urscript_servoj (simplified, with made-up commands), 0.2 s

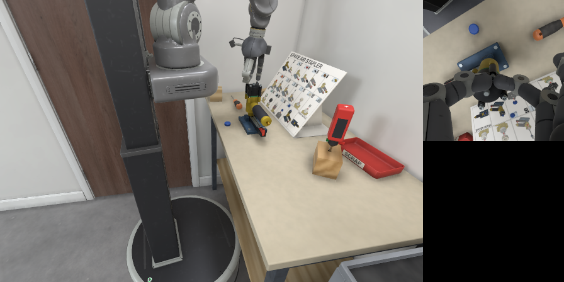R joints -44 14 -25 138 10 41 -61, 363 145 1016, -9 7 -99, 60 80 0, 1, tips 0 -14 158, 30 95 176, 0 10 160, -30 95 176. Torso joints 860. Base. Camera -32 -681 1295, 22 81 -54, 96 -28 -1
servoj([-0.7764, 0.2485, -0.4359, 2.4020, 0.1701, 0.7085, -1.0574])
rq_move(253)
set_thumb([0.000, -0.014, 0.158])
set_index([0.030, 0.095, 0.176])
set_middle([0.000, 0.010, 0.160])
set_ring([-0.030, 0.095, 0.176])
set_torso([0.860])
set_base([0.000, 0.000, 0.0000])

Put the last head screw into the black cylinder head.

servoj([-0.7705, 0.2519, -0.4346, 2.4055, 0.1758, 0.7019, -1.0653])
rq_move(255)
set_thumb([0.000, -0.010, 0.155])
set_middle([0.000, 0.002, 0.156])
set_base([0.000, 0.000, 0.0003])
